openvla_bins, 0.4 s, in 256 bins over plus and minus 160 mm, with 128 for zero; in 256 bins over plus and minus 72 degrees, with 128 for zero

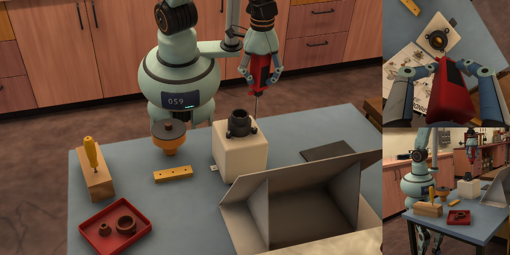R 185 -136 1096, 5 78 62, 88 -32 34, 39, tips 0 -24 144, 26 15 146, -25 15 145. Base. Camera 886, -3 -79 -61

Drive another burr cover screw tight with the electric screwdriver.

126 139 122 128 134 132 45 128 128 128 127 129 127 128 128 128 128 128 128
